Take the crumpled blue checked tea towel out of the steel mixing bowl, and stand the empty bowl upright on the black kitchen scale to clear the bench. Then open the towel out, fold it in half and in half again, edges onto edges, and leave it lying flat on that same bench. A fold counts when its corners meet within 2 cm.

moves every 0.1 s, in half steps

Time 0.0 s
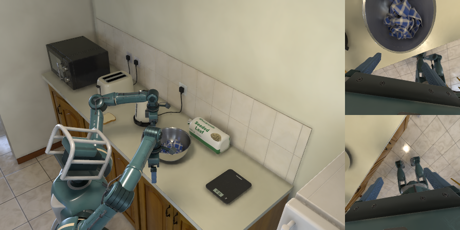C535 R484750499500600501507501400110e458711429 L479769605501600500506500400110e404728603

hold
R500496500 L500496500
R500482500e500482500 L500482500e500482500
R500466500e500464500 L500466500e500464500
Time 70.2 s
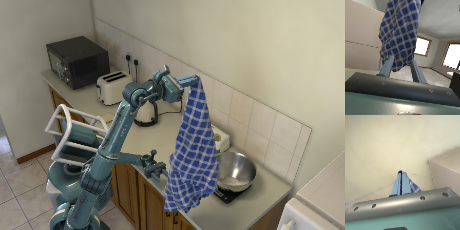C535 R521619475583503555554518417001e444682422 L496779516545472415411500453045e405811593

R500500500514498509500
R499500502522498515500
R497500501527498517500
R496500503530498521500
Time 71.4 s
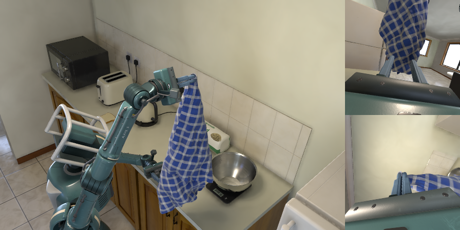C535 R519619477578504562525590463001e444682422 L496779516545472415411500453045e405811593

R499500502550498539500
R496500503550496539500
R496500503552498540500
R496500503549498541500
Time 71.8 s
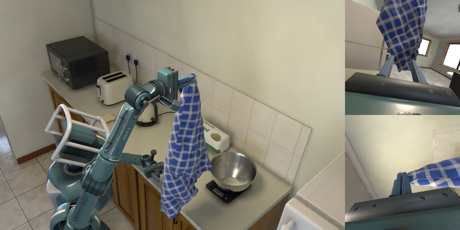C535 R519619477576503565497600498001e445682422 L496779516545472415411500453045e405811593

R497500505549496541500
R497500505547496540500
R498500504545498539500
R496500503542498538500
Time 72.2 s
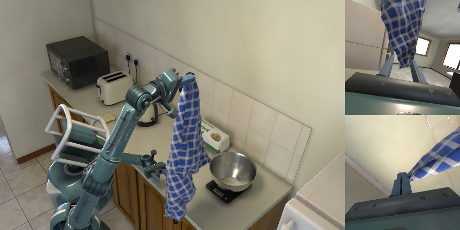C535 R518619478574503568469590530001e445682422 L496779516545472415411500453045e405811593

R498500504540498537500
R499500502536498535500e512506503
R499502502534498532500
R499502502529498527500
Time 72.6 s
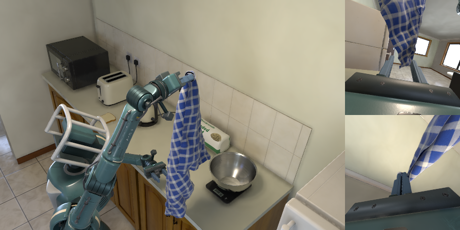C535 R518620479572504570448569550001e447683422 L496779516545472415411500453045e405811593

R497500501524498525500
R496498503521498521500
R498500504516500517500
R500500500509500509500
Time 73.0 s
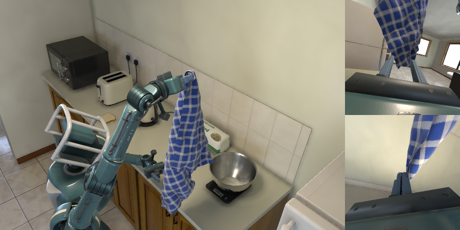C535 R517620479570504571438553558001e447683422 L496779516545472415411500453045e405811593

hold
hold
hold
hold
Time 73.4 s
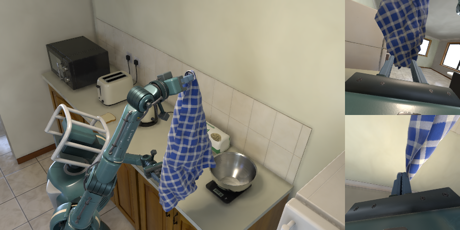C535 R517620479570504571437550559001e447683422 L496779516545472415411500453045e405811593

hold
hold
R500500500502500501500
hold
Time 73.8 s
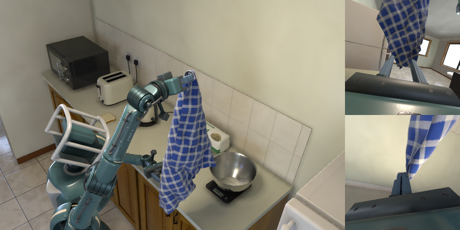C535 R517620479570504571437550559001e447683422 L496779516545472415411500453045e405811593

hold
hold
hold
hold
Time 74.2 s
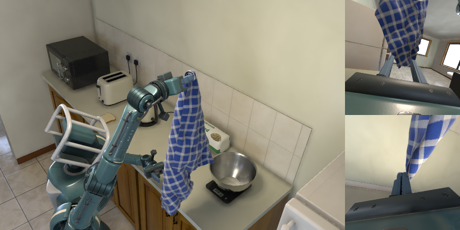C535 R517620479570504571437550560001e447683422 L496779516545472415411500453045e405811593

hold
hold
hold
hold
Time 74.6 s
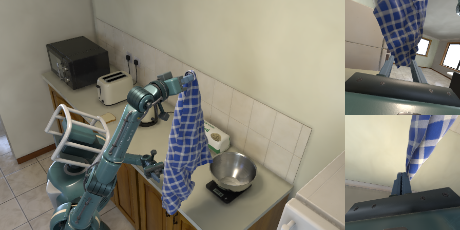C535 R517620479570504571437550560001e447683422 L496779516545472415411500453045e405811593

hold
hold
hold
hold
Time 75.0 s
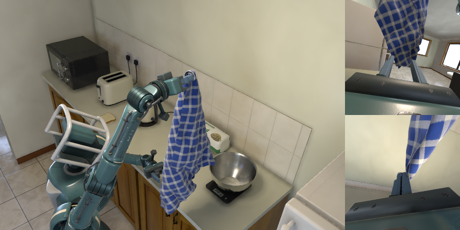C535 R517620479570504571437550560001e447683422 L496779516545472415411500453045e405811593

hold
hold
hold
hold
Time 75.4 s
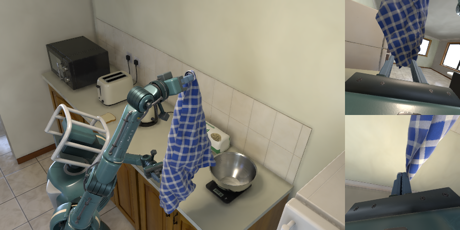C535 R517620479570504571437550560001e447683422 L496779516545472415411500453045e405811593

hold
hold
hold
hold
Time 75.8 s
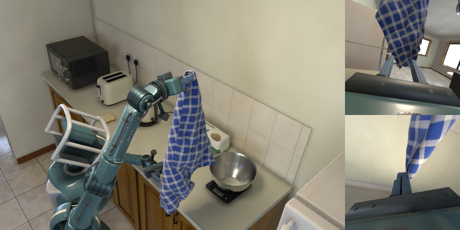C535 R517620479570504571437550560001e447683422 L496779516545472415411500453045e405811593

hold
hold
hold
hold
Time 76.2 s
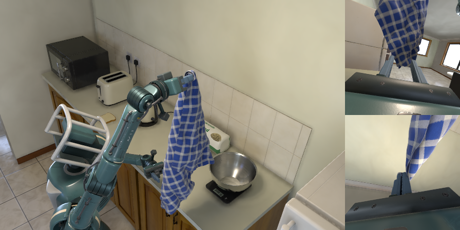C535 R517620479570504571437550560001e447683422 L496779516545472415411500453045e405811593

hold
hold
hold
hold
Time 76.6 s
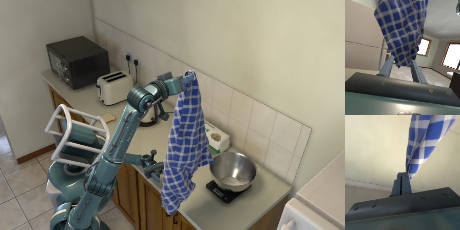C535 R517620479570504571437550560001e447683422 L496779516545472415411500453045e405811593

hold
hold
hold
hold
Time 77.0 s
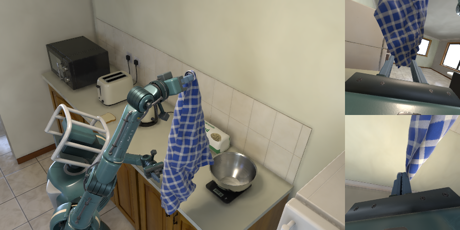C535 R517620479570504571437550560001e447683422 L496779516545472415411500453045e405811593

hold
hold
hold
hold
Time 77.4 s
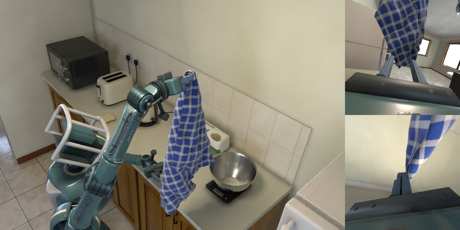C535 R517620479570504571437550560001e447683422 L496779516545472415411500453045e405811593

hold
hold
hold
hold
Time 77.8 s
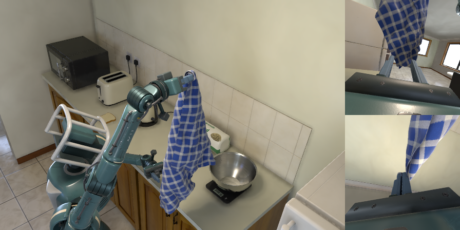C535 R517620479570504571437550560001e447683422 L496779516545472415411500453045e405811593

hold
hold
hold
R499500502501494494500 L505502504500504500500
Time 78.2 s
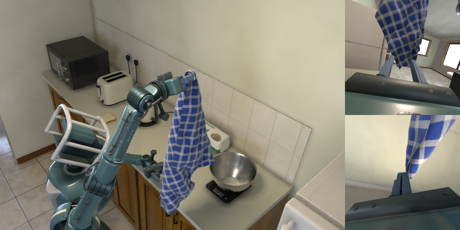C535 R517620479570503571437550559001e447683422 L496779516544472415411500454045e405811593

R497502505502488487500 L510504511500508500500
R498504504502480481500 L517504515500512500500
R495506506502474477500 L517504515498512499500
R492506507503472475500 L517506515498512499500
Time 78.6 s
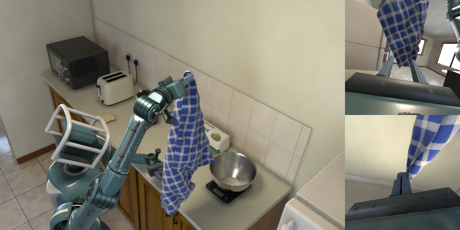C535 R516621480558493581437559551001e451687413 L499780519537471412408500461045e409812593

R490506506503472475500 L515504514498512499500
R490504506501472474500 L516504517498512499500
R490506506502470472500 L516504517497512501500
R489506508504470473500e549538499 L516504517497512501500e528506489
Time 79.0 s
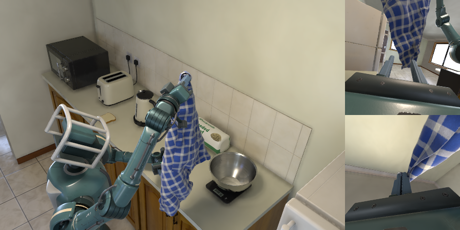C535 R514621482538482591440570539002e459693407 L503780522529470409405500469045e414812592

R488506506504472473500e548538510 L517504515498512499500e527508486
R488506506501472474500e545534522 L515504514498510499500e526504488
R488508506502472472500e539528530 L512504512500508500500e522498495
R488508506502472472500e533522538 L505502507500506500500
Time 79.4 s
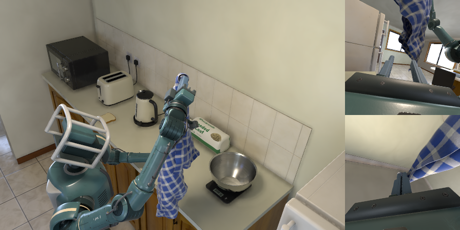C535 R512623482516475595448580530002e468701411 L505781525523469408403500476045e420813590

R488508503502472472500e524514547 L503500504
R486506502501472474500e513502553
R488508503503474475500e499488557
R490506502503478479500e479472559
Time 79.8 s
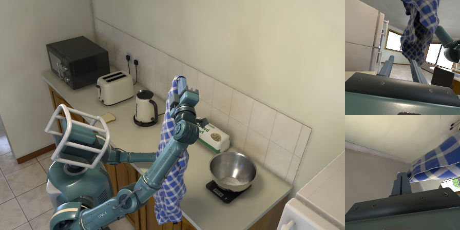C535 R510625482492472596458588523002e471702421 L506781525522469408403500477045e420813590

R490506502501484483500e468464553
Re476474533
L498500499
R501502498500500500500
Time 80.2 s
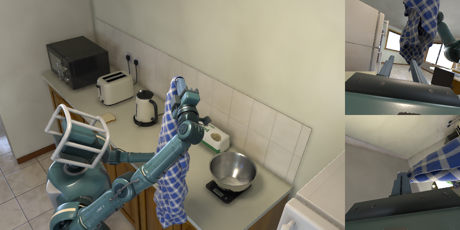C535 R509625483486472595462590521002e467697428 L505781525522469408403500477045e420813590

hold
hold
hold
hold
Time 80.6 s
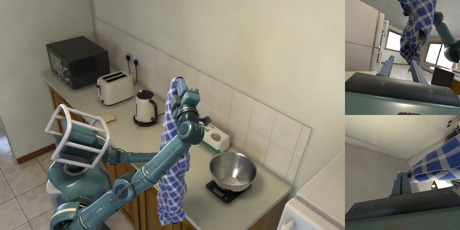C535 R509625483486472595462590521002e467697428 L505781525522469408403500477045e420813590

L500502500
hold
hold
hold
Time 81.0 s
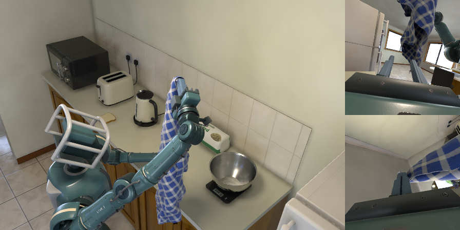C535 R509625483486472595462590521002e468697428 L505781525522469408403500477045e420813589

hold
hold
hold
hold
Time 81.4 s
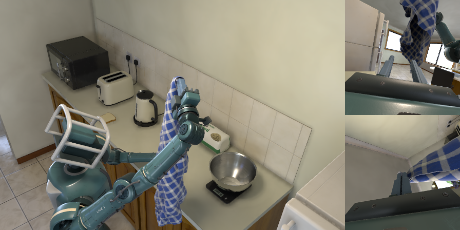C535 R509625483486472595462590521002e468697428 L505781525522469408403500477045e420813589

hold
hold
hold
hold
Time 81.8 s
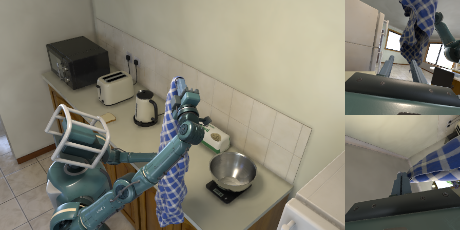C535 R509625482486472595462590521002e468697428 L505781525522469408403500477045e420813589

hold
hold
hold
hold
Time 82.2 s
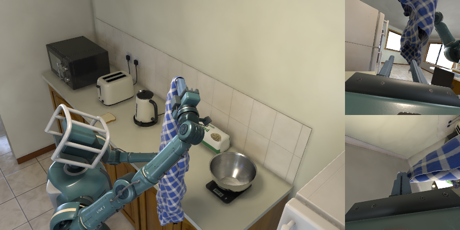C535 R509625482486472595462590521002e468697428 L505781525522469408403500477045e420813589

hold
hold
hold
hold
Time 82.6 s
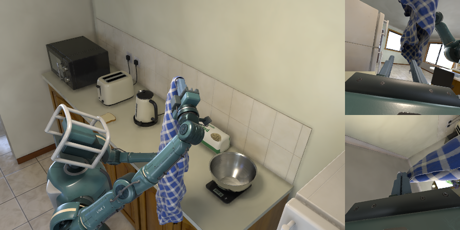C535 R509625483486472595462590521002e468697428 L505781525522469408403500477045e420813589

hold
hold
hold
hold
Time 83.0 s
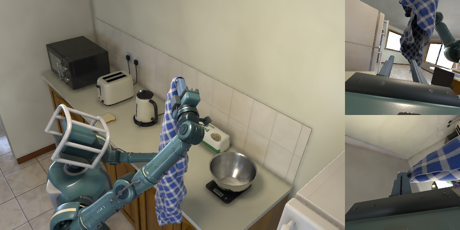C535 R509625483486472595462590521002e468697428 L505781525522469408403500477045e420813589

hold
hold
hold
hold
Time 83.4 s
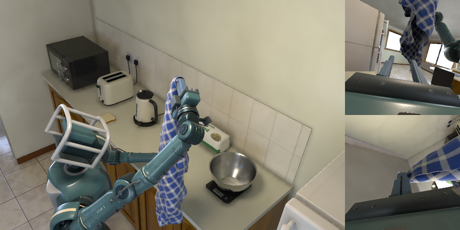C535 R509625483486472595462590521002e468697428 L505781525522469408403500477045e420813589

hold
hold
hold
hold
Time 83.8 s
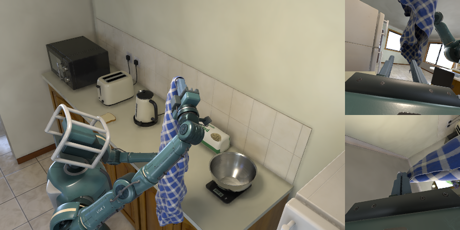C535 R509625483486472595462590521002e468697428 L505781525522469408403500477045e420813589

hold
hold
hold
hold
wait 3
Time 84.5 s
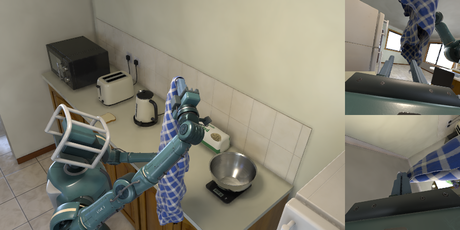C535 R509625483486472595462590521002e468697428 L505781525522469408403500477045e420813589

R500494500e496488505 L500494500e498494499
R500478500e496474505 L500480500e498480499
R497462501e496458505 L498462499e500464500
R497450501e493450505 L498450499e499454502
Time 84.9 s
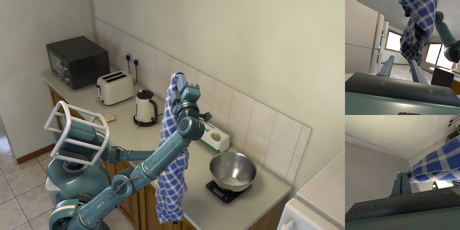C535 R509620483486472595462590521002e467693428 L505776525522469408403500477045e420809589

R500446500e493448505 L500448500e501452503
R502448501e496452503 L500450500e502452501
R502458501e504458497 L500460500e498454499
R502474501e510474494 L500476500e496470498
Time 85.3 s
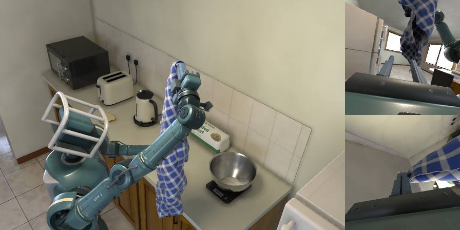C535 R509610483486472595462590521002e466682429 L505766525522469408403500477045e420799590

hold
hold
hold
R498500499
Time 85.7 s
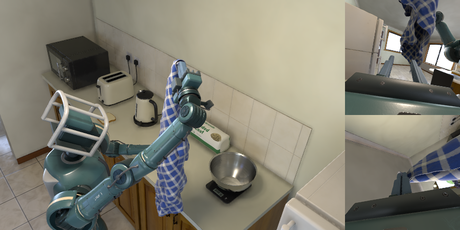C535 R509610483486472595462590521002e467681428 L505766525522469408403500477045e420797589

hold
hold
hold
L497500492493498497491
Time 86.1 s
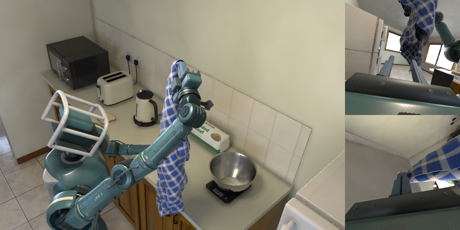C535 R509610483486472595462590521002e467681428 L505766525522469408403500477044e420797589

L494498484485496495500e490532460
L491498473477496493500e486548431
Re496496505 L489496468471494491500
L488496465468494489500
